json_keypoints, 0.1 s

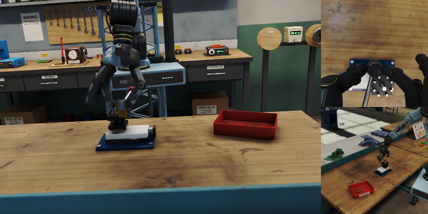R 632 -67 161, 34 -11 -93, -18 -98 6, 28, tips 0 -27 175, 30 95 176, 0 24 177, -30 99 175. Base. Camera 1552 -54 410, -95 11 -29, 13 99 -6
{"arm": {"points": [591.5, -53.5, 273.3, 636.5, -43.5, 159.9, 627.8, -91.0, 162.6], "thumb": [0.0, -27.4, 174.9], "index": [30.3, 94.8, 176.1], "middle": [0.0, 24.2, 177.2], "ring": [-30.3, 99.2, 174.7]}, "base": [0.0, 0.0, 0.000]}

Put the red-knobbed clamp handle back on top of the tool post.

{"arm": {"points": [562.6, -67.9, 304.2, 600.2, -63.4, 189.1, 594.0, -96.5, 190.8], "thumb": [0.0, 1.0, 163.0], "index": [30.3, 94.7, 176.1], "middle": [0.0, -16.5, 156.9], "ring": [-30.3, 97.4, 175.1]}}
